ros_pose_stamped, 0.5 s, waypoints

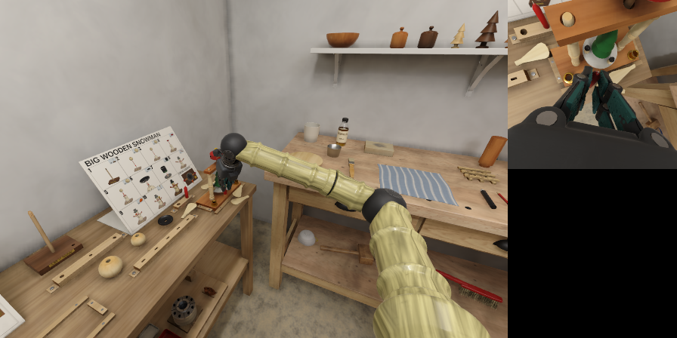R 849 -341 931, 48 -2 -88, -3 -100 1, 12. Base. Head -31 28. Camera 128 -48 1414, 76 -45 -48, -51 -86 0
pose: {position: {x: 0.8489, y: -0.3406, z: 0.9307}, orientation: {x: 0.969, y: -0.013, z: 0.246, w: 0.006}}
gripper: {position: 0.0124}
base: {forward: 0.0000, left: 0.0000, turn_left: 0.000}
head: {pan: -0.537, tilt: 0.496}

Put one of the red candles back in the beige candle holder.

pose: {position: {x: 0.8412, y: -0.2447, z: 0.9266}, orientation: {x: 0.953, y: 0.009, z: 0.304, w: 0.001}}
gripper: {position: 0.0000}
base: {forward: 0.0002, left: 0.0000, turn_left: 0.000}
head: {pan: -0.535, tilt: 0.497}
